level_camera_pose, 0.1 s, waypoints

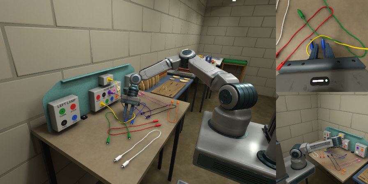R -45 461 759, -17 87 -47, -94 1 35, 23. Base. Camera 492, 2 37 93, 100 -4 0
R489615440483587453406501535023 B500500500

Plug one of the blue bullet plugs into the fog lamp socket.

R487620438483587453407500535022
